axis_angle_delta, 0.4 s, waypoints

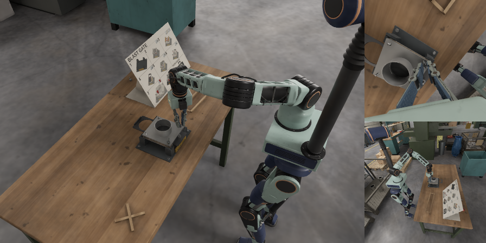R 494 135 97, 0 0 -100, -69 -72 0, 14. Base. Camera 6 1011 1140, 33 -61 -72, -88 -47 -1

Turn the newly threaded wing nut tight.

position: 0.1 0.0 0.0; rotation: 0.00 0.00 1.00 49.5; gripper: 4.3
base: 0.0 0.0 0.0
